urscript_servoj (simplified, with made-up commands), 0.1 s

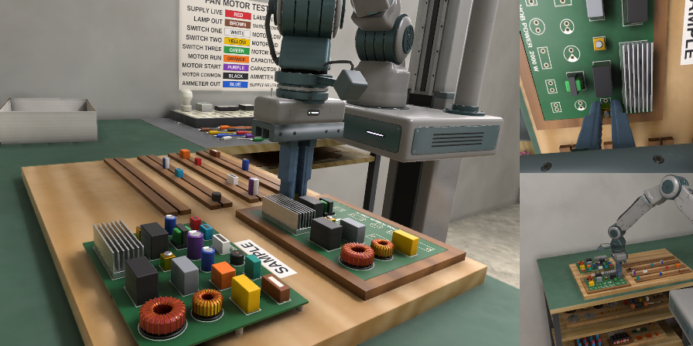R joints -25 51 20 88 -23 46 -43, 513 361 55, 0 -1 -100, 99 13 0, 9. Torso joints 537. Camera 784 785 216, -45 -86 -26, -89 45 6
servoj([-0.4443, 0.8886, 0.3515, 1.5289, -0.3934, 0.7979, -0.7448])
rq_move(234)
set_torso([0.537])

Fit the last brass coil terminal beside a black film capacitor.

servoj([-0.4488, 0.9019, 0.3460, 1.5289, -0.3989, 0.7827, -0.7401])
rq_move(254)
